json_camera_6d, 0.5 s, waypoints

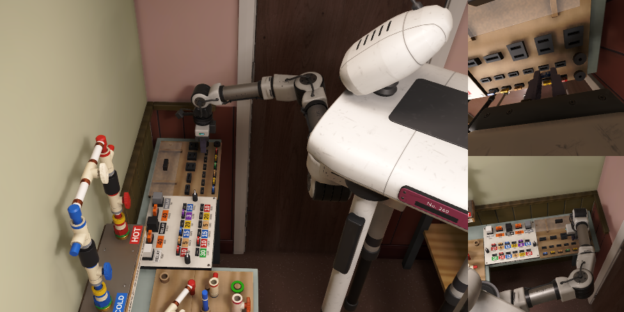R -111 -32 1697, -2 75 66, 2 -66 75, 19. Base. Camera 1156, 1 -75 -66
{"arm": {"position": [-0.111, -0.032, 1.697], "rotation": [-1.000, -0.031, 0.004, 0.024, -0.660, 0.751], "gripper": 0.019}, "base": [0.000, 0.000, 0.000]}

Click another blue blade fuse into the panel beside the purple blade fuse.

{"arm": {"position": [-0.152, 0.079, 1.536], "rotation": [-1.000, -0.027, 0.008, 0.024, -0.656, 0.754], "gripper": 0.000}, "base": [0.000, 0.000, 0.000]}
